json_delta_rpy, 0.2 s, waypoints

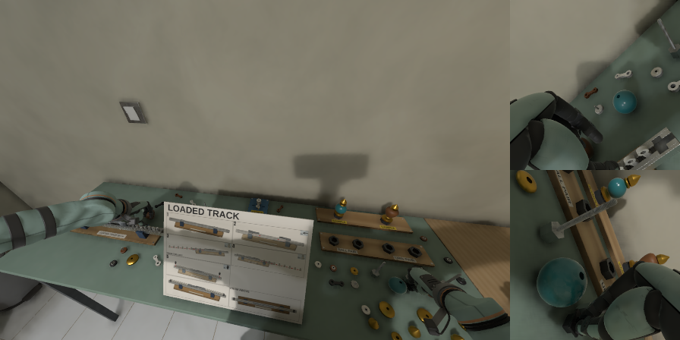R 420 -418 28, 17 -27 -95, 97 22 11, 0, tips 12 34 105, 14 46 106, 5 37 63. L 458 477 114, 0 0 -100, -99 -13 0, 13, tips 12 -21 104, 13 -58 105, 5 -36 62. Base. Head 10 31. Camera 135 15 628, 79 14 -59, 16 -99 -2

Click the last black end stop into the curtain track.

{"right": {"position": {"x": -0.1, "y": 0.0, "z": -1.4}, "rotation": {"roll": 0.0, "pitch": -0.4, "yaw": 0.3}, "grip": 0.01, "thumb": {"thumb_x": 1.0, "thumb_y": 8.0, "thumb_z": -3.0}, "index": {"index_x": 1.0, "index_y": -9.0, "index_z": -4.0}, "middle": {"middle_x": 1.0, "middle_y": 0.0, "middle_z": -3.0}}, "left": {"position": {"x": 0.1, "y": 0.7, "z": -0.4}, "index": {"index_x": 0.2, "index_y": 1.1, "index_z": -0.1}, "middle": {"middle_x": 0.0, "middle_y": 0.0, "middle_z": 0.1}}, "base": {"forward": 0.1, "left": 0.0, "turn_left": 0.0}, "head": {"pan": 0.2, "tilt": 0.1}}
